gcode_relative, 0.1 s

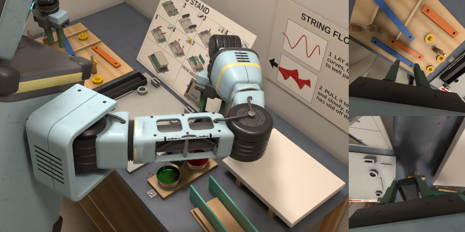R 474 -323 104, -24 0 -97, 0 -100 0, 49. L 486 280 126, 0 0 -100, 4 -100 0, 38. Base. Camera -360 -743 995, 60 39 -69, 54 -84 -1

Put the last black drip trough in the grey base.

T1 G91 G1 X2.0 Y12.8 Z-0.7 A0.2 B0.1 C-3.8 S41.1
